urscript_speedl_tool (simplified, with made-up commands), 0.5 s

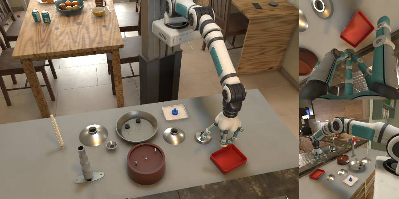R 322 919 758, 2 100 -7, 24 -8 -97, 5, tips 0 -11 146, 100 -32 140, 6 9 147, -6 9 147, -89 -29 145. Base. Camera 1096, 0 67 74, 100 0 0

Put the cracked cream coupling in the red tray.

speedl(in_tool([-0.001, 0.000, 0.000, 0.00, 0.00, 0.00]), a=5)
rq_move(255)
set_thumb([0.000, 0.000, 0.000])
set_index([0.000, 0.000, 0.000])
set_middle([0.000, 0.000, 0.000])
set_ring([0.000, 0.000, 0.000])
set_little([0.000, 0.000, 0.000])
set_base([0.029, 0.080, 0.000])
